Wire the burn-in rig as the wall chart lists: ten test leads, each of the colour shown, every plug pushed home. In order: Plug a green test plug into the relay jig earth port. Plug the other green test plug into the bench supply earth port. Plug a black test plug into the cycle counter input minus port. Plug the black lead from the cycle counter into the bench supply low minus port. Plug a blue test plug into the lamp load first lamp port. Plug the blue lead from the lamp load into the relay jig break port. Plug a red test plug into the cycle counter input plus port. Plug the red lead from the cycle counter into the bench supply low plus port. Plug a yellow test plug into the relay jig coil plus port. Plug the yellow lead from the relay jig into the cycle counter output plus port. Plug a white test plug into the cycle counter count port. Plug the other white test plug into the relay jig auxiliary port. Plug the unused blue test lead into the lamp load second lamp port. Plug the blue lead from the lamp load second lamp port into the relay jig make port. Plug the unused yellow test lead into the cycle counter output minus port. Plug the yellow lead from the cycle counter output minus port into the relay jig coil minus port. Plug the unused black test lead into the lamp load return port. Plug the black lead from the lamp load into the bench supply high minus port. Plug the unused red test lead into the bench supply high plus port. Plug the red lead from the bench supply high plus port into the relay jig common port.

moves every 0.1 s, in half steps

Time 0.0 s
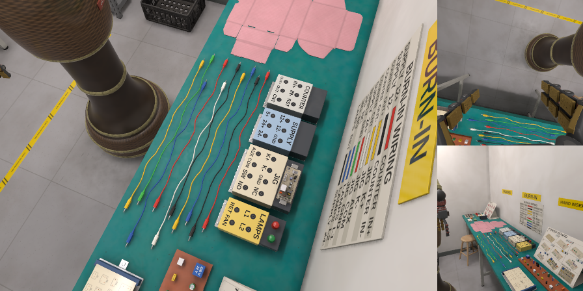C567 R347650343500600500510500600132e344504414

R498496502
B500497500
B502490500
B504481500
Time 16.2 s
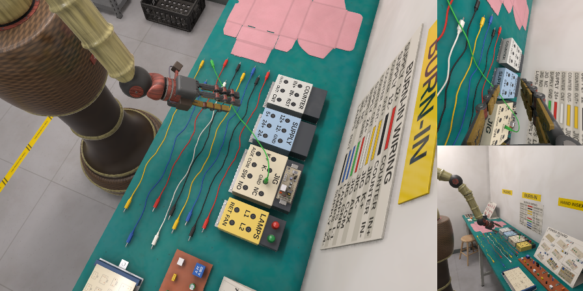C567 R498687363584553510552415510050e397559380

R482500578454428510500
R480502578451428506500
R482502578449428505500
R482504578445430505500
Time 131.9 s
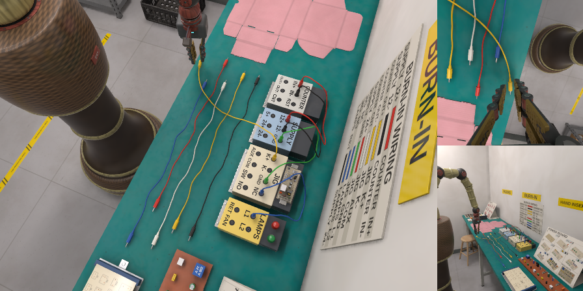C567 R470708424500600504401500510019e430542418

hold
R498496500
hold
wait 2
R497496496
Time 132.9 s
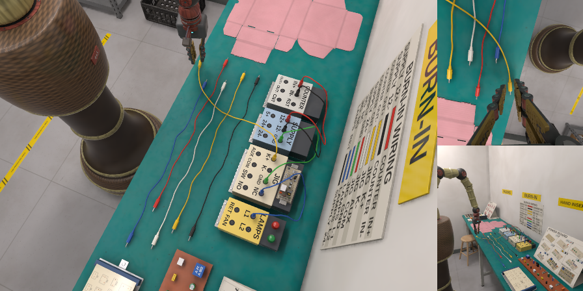C567 R470708424500600503401500510019e430542418

R498498498
R498506498
R498520498
R496534497
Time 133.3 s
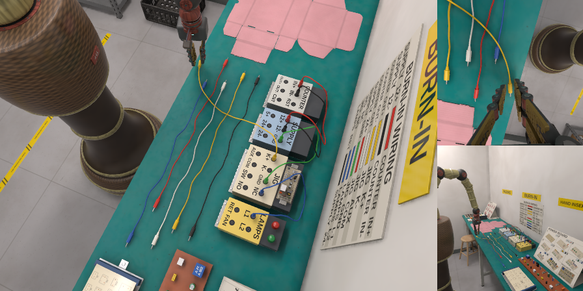C567 R470711424500600503401500510019e431544418

R498540498
R498536498
R498524498500500498500
R496514497
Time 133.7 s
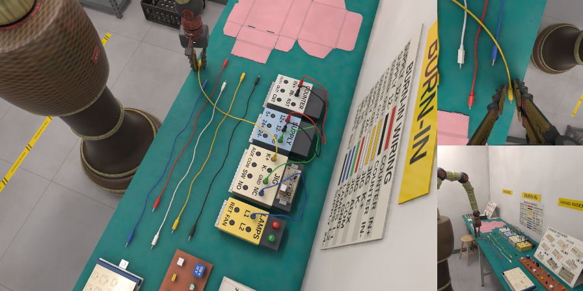C567 R470719423500600503401500510019e433551418

R496506499
R498502500
hold
hold
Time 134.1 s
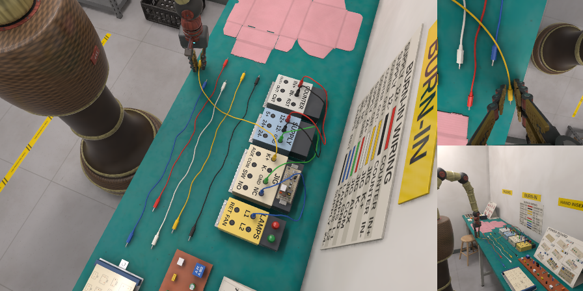C567 R470719423500600503401500510019e434552418

R498502500502500500491
R498502500502500498491
R498502500500500498491
hold
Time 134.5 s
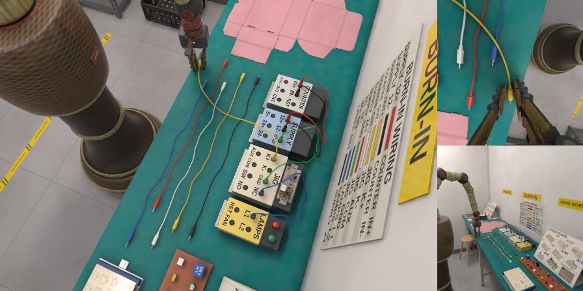C567 R470719423500600502401500510019e434552418

hold
hold
R500502498502500498486
R500500498
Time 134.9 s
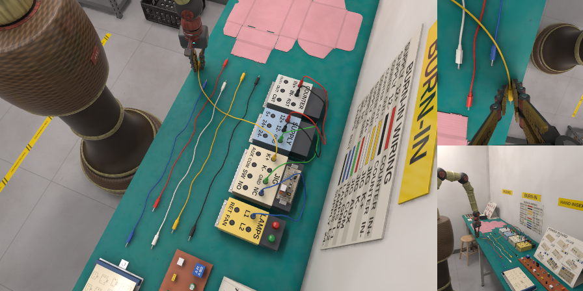C567 R470719424500600503401500511011e434552418

hold
hold
hold
hold
R502486498
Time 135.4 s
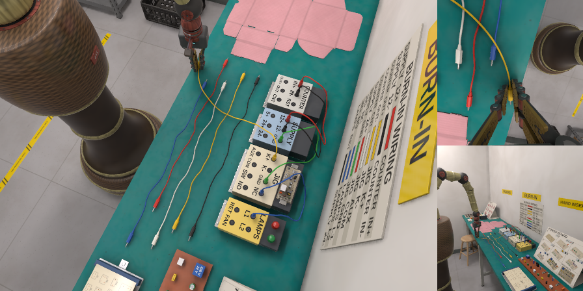C567 R470719424500600503401500511010e434552418

R504470497501498496500
R511444493497494494500
R521422491491488489500
R542404489486482480500
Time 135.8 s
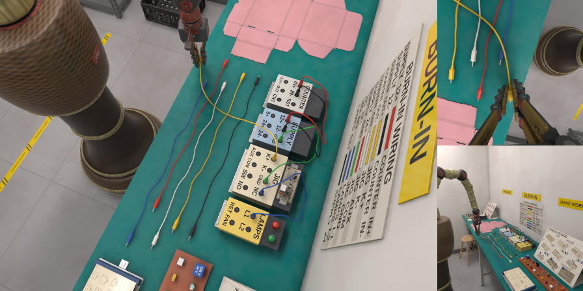C567 R473709422505600501400505506010e430543418

R554398485481478475500
R565396482477474473500
R571398481476474471500
R575398480474474470500
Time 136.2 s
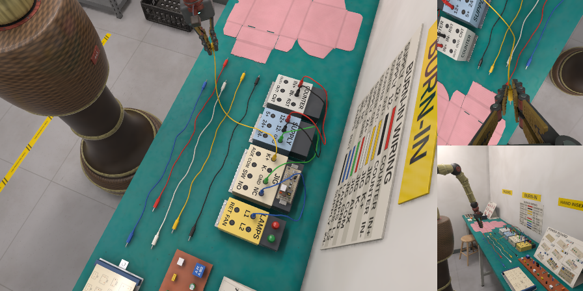C567 R486688419526596489404524486010e415532420

R578400476472474470500
R584402475471476472500
R588408475473478474500
R594412474473480476500
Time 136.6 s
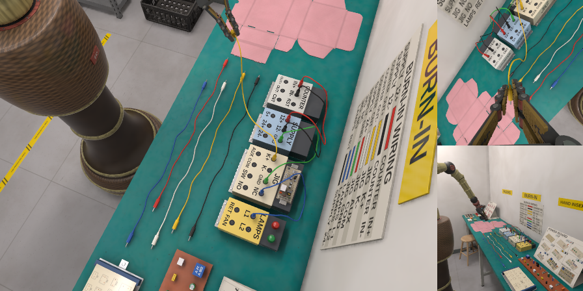C567 R504668415546586478415537463010e403530419

R596418472475480479500
R597418470475482479500
R595418470474482480500
R597418470472482480500
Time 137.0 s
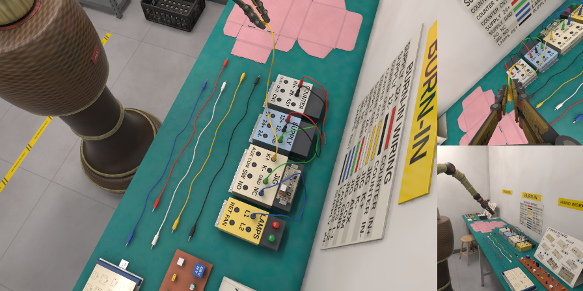C567 R524651409561573471426539445010e403532418

R599418469472484480500
R599432467472484480500
R603444467473484478500
R608466464473484478500
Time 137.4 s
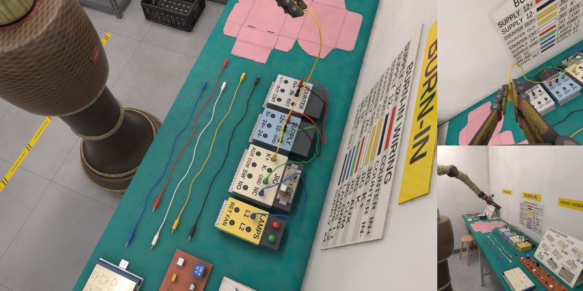C567 R546637403574558465439536429010e409538417

R612480460473484478500
R612494460472484480500
R610500462472484480500
R600510463473486478500
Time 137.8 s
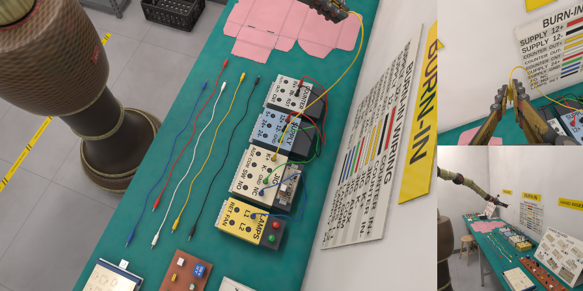C567 R571636395584541464451527417010e421556415

R587520465473488478500
R568538471472490480500
R550556476472492482500e558614489
R529576482470494482500
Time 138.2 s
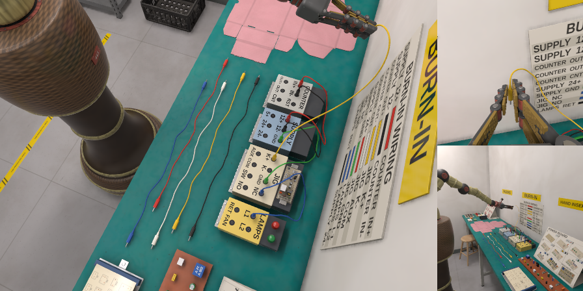C567 R588644389590523463460515410010e431579412

R510592487470494482500e551606495
R485602494474496482500
R458592500481496487500
R428576509487498492500
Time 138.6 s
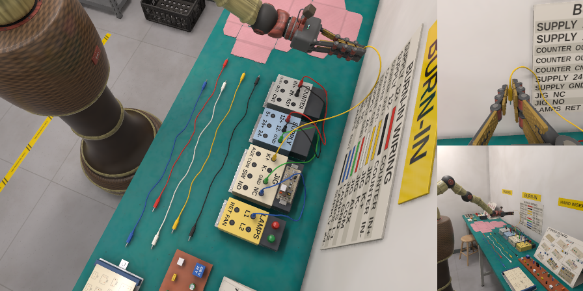C567 R587665388593507463463502407010e436598412

R403550516
R388534522
R382518527
R383514529
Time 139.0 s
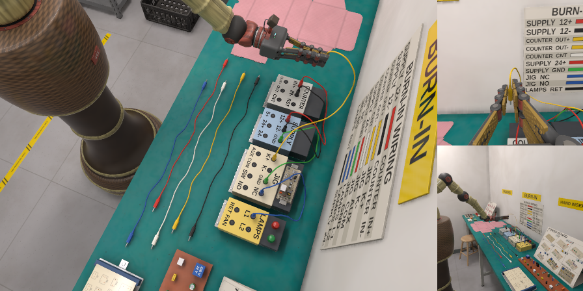C567 R564673393593504464464500407010e427594414

R389514530
R402524527
R423542520
R448560511e514540514
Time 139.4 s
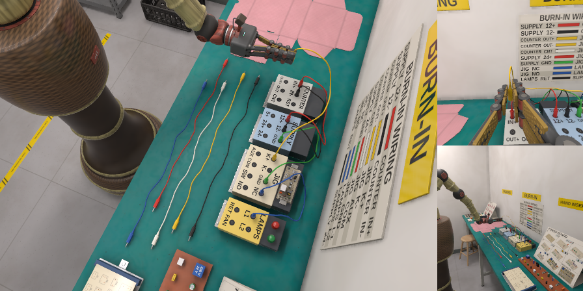C567 R544679399593504464464500407010e419591418

R478576501
R501572496
R513554492
R515530490
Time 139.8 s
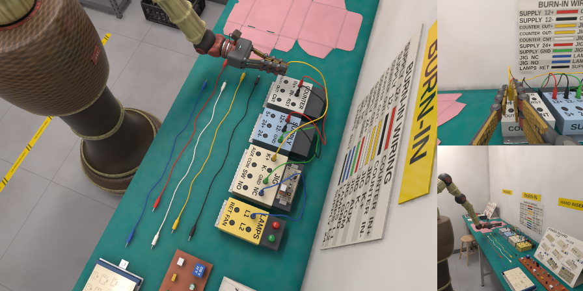C567 R543694399593504463463500407010e423603419

R513512492
R507502493500500500500
hold
hold
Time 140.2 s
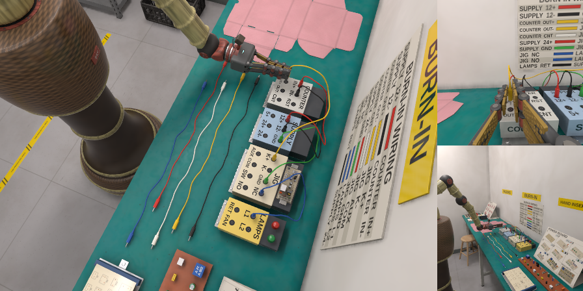C567 R545696398593503463463500407010e425606418

hold
R498508500498500498500
R498516502496500497500
R496518501
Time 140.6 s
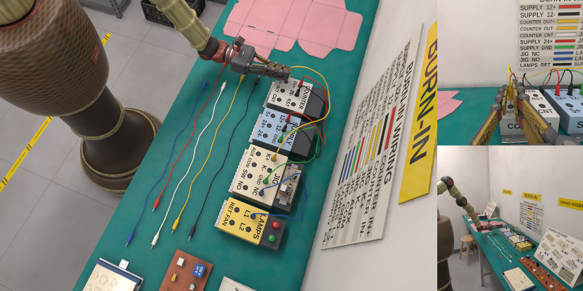C567 R545699398593502463463499407010e425609418

R498508500
R498502498
R496504497
R496510497502500502500
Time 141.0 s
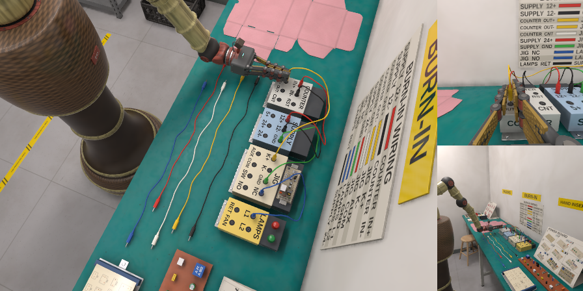C567 R545701398593502463463499407010e425611418

R496514499
R494516499501500504500
R494518501501500504500
R492518501503498506500
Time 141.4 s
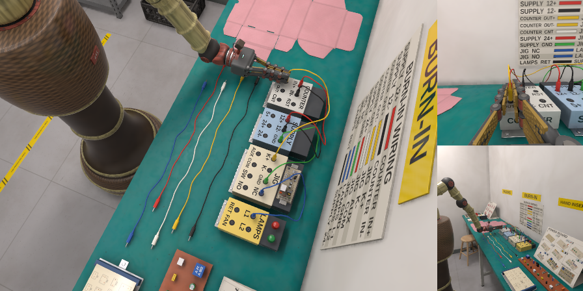C567 R545702398593502463463498407010e426612418

R492520501503498506500
R492522501
R492520501
R492512501
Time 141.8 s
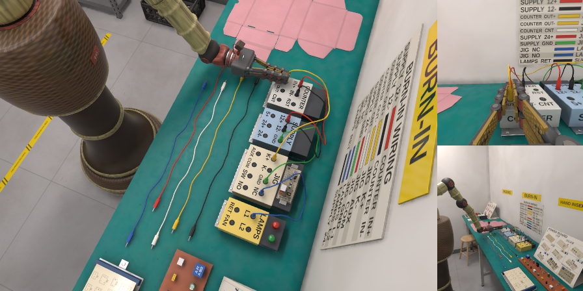C567 R545703398593503463463499407010e426613418

R494508499502500502500
R494504499500500500500
R496498499
R496498499500498500500
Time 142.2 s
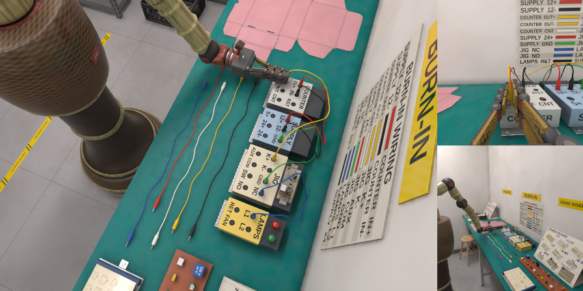C567 R545704398593502463463498407010e426613418

hold
hold
R496498499502500500510
R496498499502500500509
hold
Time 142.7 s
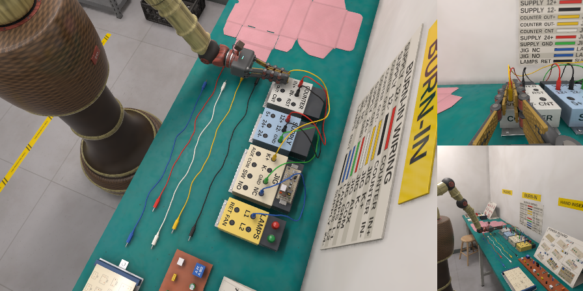C567 R545704398593502463463499407010e426613418

hold
hold
R498494498
hold
hold
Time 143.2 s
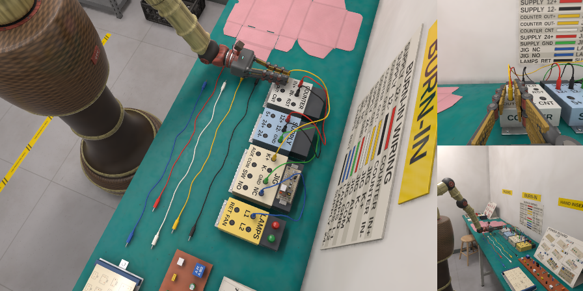C567 R545704398593502463463499407019e425613418

hold
R492494501
R483490504
R468476510
R454464516
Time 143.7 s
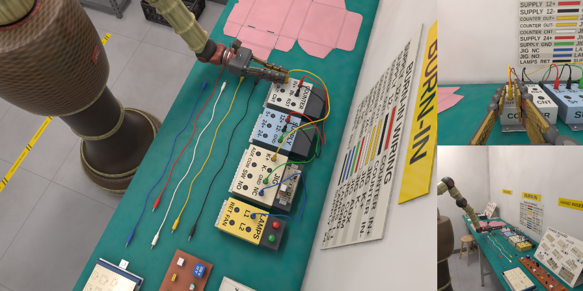C567 R542702400593502463463499407019e424610419

R445450517506500503500
R442444515515502506500
R444446509527504510500
R449458501536504515500
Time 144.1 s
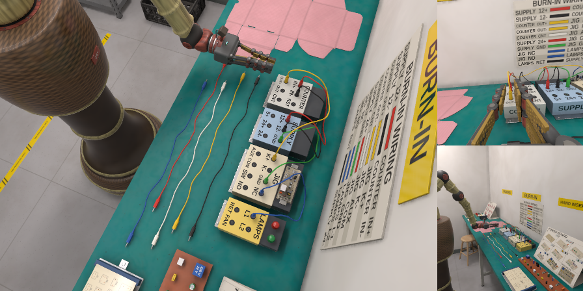C567 R530692403592511464463507407019e418592421

R454468496546508520500
R455478492553514523500
R455486490553520525500
R453494490549526525500
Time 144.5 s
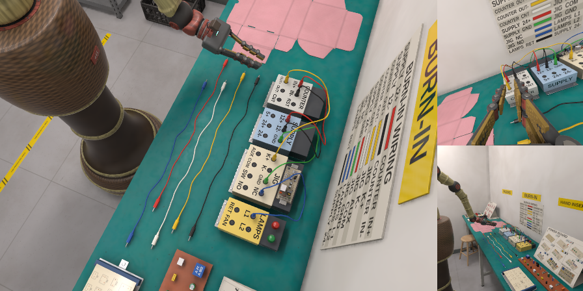C567 R520688402586538465452532418019e411570419

R453500490545532526500
R451506490541536526500
R453510488539538525500
R453512490539538527500
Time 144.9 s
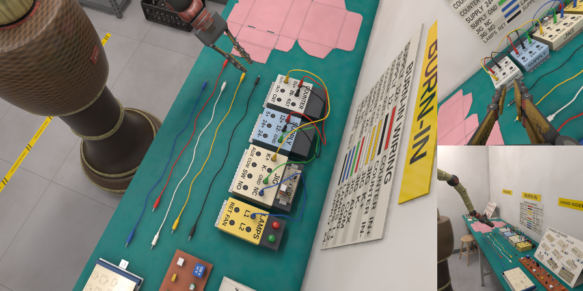C567 R510689400567563462428543445019e409556419

R455510490541538528500
R455512492541538528500
R459516493541538528500
R464520495541538528500
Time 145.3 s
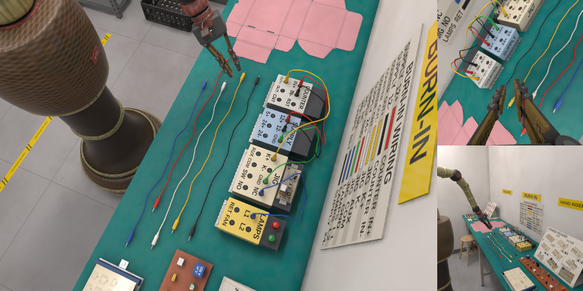C567 R501693399543585469410539480019e417545416

R472520496535534523500
R480520497530526520500
R482520498526522518500
R484518498522522517500
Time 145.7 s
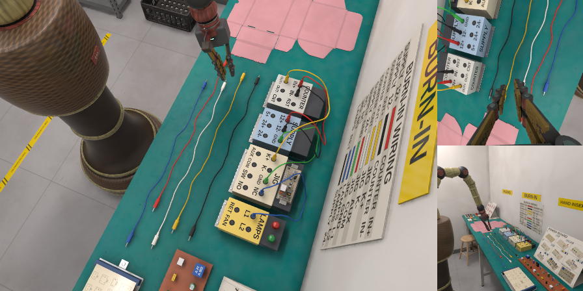C567 R496698398523596484404525509019e436537409

R484518496518520516500
R486518498518516515500
R486518496517516512500
R488518496517516512500
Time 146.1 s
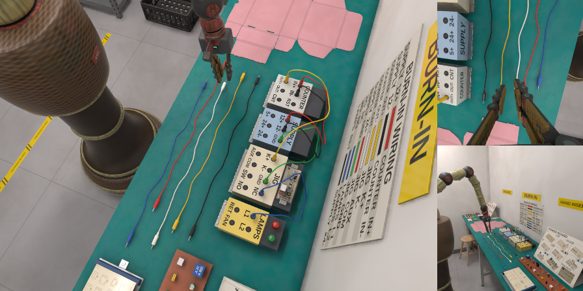C567 R494702398512599492403514522019e442538405

R488524498518518516500
R490524501516518516500
R494518501511512509500
R496510499506506503500
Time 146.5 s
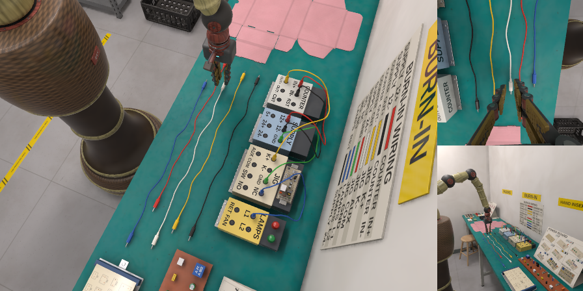C567 R493707398502600502406501534019e446544401

hold
R496498499502500500500
hold
hold
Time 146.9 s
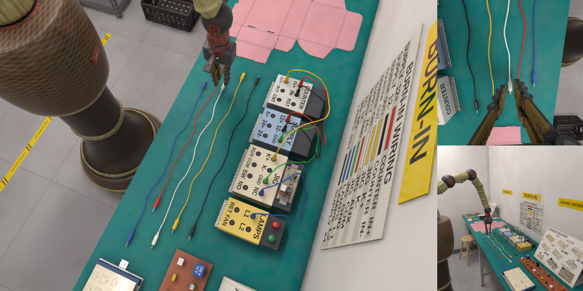C567 R492708398501600504406500535019e446544400

hold
R498508498
R498522498
R496536497500498500500
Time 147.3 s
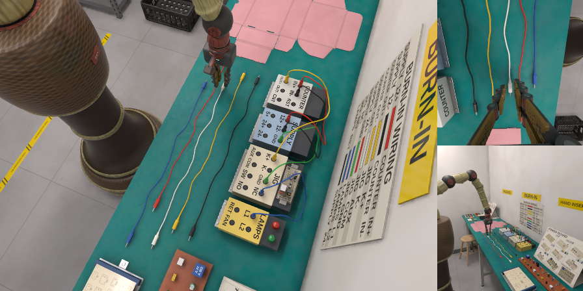C567 R492710398501600504406500535019e447547400

R498540498
R496534499
R498522500
R496512499
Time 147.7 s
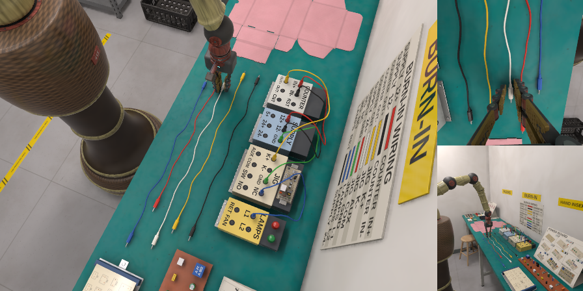C567 R493718398501600504406500534019e449553399

R496506497
R498502498
hold
hold
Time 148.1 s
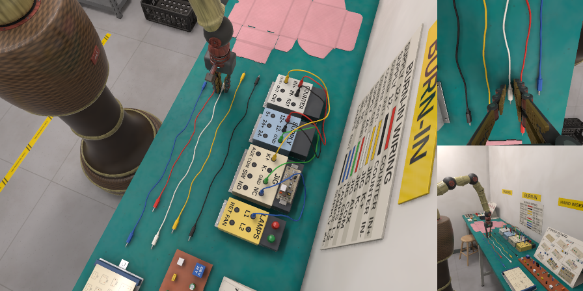C567 R492719398501600503406500534019e450554400

R498502498500500500481
hold
hold
R498502498500500498500
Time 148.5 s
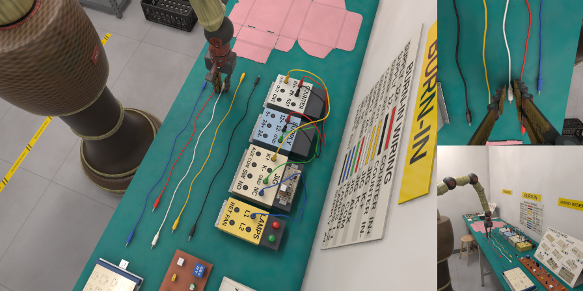C567 R492719398501600503406499534019e450554400

hold
hold
hold
hold
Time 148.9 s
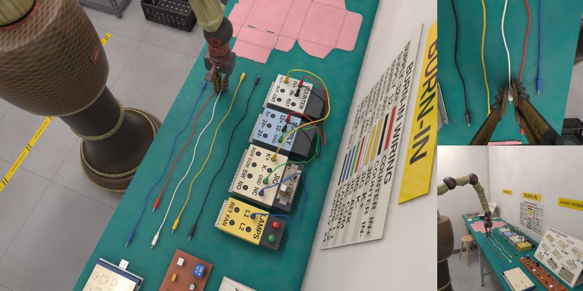C567 R492719398501600503406499534010e450554400

hold
hold
R502488498
R502476500499496496500
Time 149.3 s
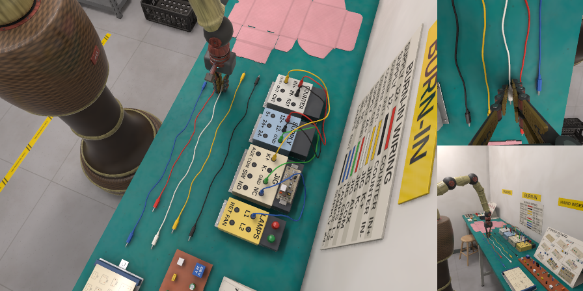C567 R492718398501600503406500534010e449554400

R503456508493492491500
R502442514490486487500
R506440517486484484500
R506452517484484486500
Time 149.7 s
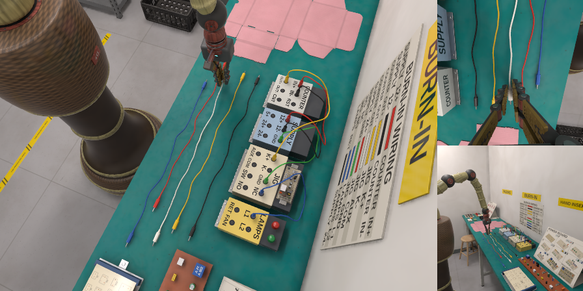C567 R493708401510599497404510525010e445543405

R510458519484484486500
R513460522486482484500
R513460526484480484500
R510462530484478482500
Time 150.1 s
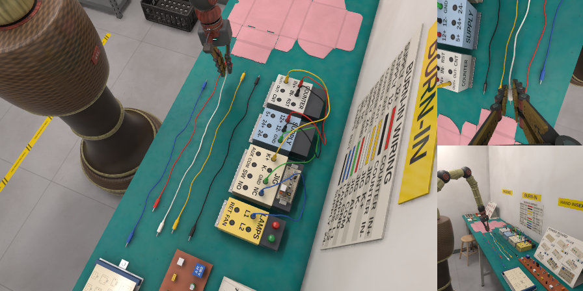C567 R497700406522597488403523511010e438538413

R510462532484478480500
R514462534481474479500
R523458537475468475500
R533458528469464472500e447522533
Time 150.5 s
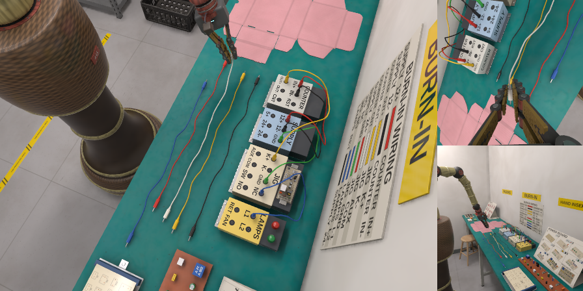C567 R501692414540589480409538487010e420540420

R540464505463464471500
R550470476461464471500
R555474449459464470500
R555476433458464470500
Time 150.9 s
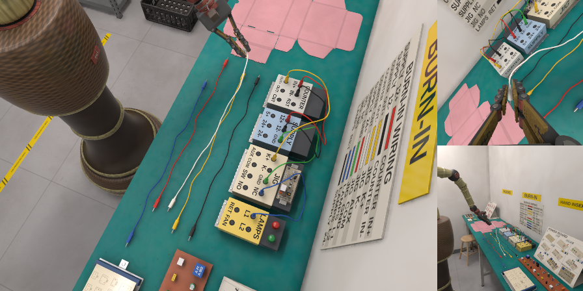C567 R512685410564571471426547452010e413547421

R554480424453466472500
R552482426451470471500
R548486430449474473500e536566472
R537494434447478473500
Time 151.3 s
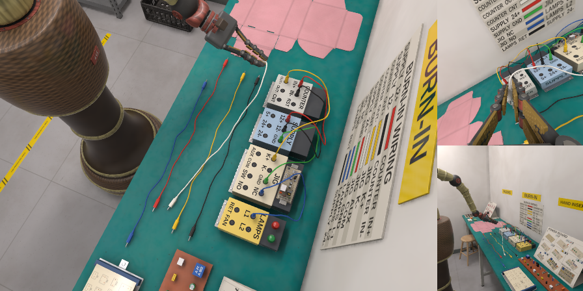C567 R524681396583545467449538423010e414560415

R528502439445482473500
R523514447445488475500
R518530454449492477500
R517546462458496482500
